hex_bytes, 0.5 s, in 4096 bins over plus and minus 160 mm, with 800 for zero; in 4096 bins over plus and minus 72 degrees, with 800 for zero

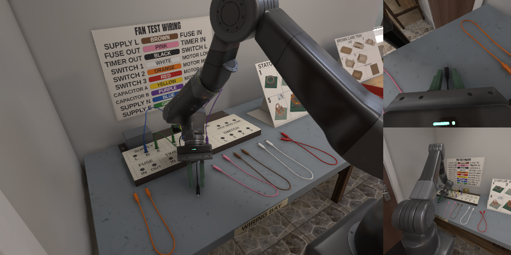R -25 489 499, 0 76 -65, -100 0 -1, 24. Base. Camera 1335, -4 49 87, 100 9 0

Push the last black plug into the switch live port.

7DB7FF857803803801FFF800800800
